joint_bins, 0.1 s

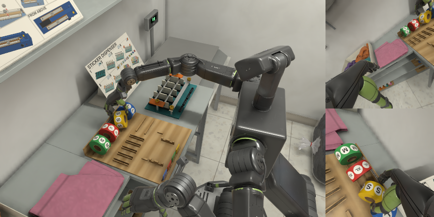R joints 94 11 -95 52 85 -64 26, 651 -46 889, -17 -4 -98, 94 30 -17, 67, tips 15 6 124, 24 88 126, 6 88 125, -10 40 66, -21 39 60. L joints 139 106 -98 125 -90 95 -161, 311 440 1019, -1 0 -100, -100 0 1, 96, tips 15 12 123, 21 -106 124, 4 -106 125, -13 -107 122, -28 -104 102. Torso joints 323. Base. Camera 147 783 1792, 23 -70 -68, -95 -31 0

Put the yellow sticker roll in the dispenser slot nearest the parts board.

127 128 128 128 128 129 128 176 128 128 128 128 128 128 128 128 128 128 128 128 128 128 128 128 128 128 128 128 128 128 255 128 128 128 128 128 128 128 128 128 128 128 128 128 128 128 128 128 128 128
